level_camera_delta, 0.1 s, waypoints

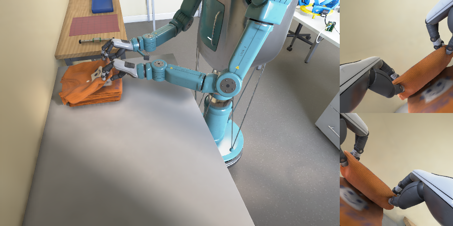R -297 531 872, -75 59 -32, -56 -81 -18, 1, tips 15 36 125, 22 53 127, 5 52 125. L -262 528 723, -81 59 -5, 59 81 9, 3, tips 15 -34 125, 21 -52 126, 4 -52 126. Base. Camera 652, 0 72 70, 100 0 0

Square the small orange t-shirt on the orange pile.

R506512502500500500499t503528488i498480491m500492496 L504514502500500501497t503474490i498520491m501509495 B500500499
